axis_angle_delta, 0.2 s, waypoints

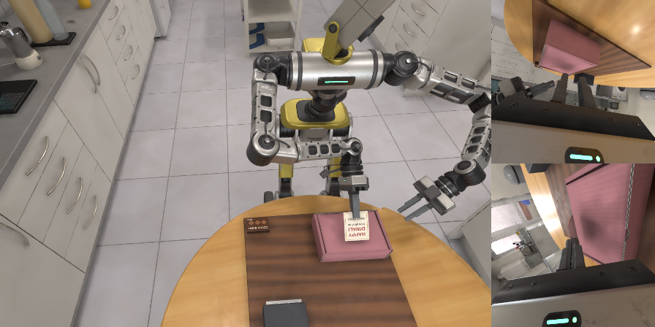R 460 46 898, 82 5 -57, -57 -3 -82, 0. L 459 201 896, 30 -73 -62, 93 37 0, 20. Base. Camera 901 -267 1702, -63 -3 -78, -1 100 -3

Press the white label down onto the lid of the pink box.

right position: -0.3 0.0 -2.4; rotation: -0.31 0.25 0.91 0.7
left position: 3.4 -5.8 -1.2; rotation: 0.02 -0.09 -1.00 14.9
base: 0.0 0.0 0.0
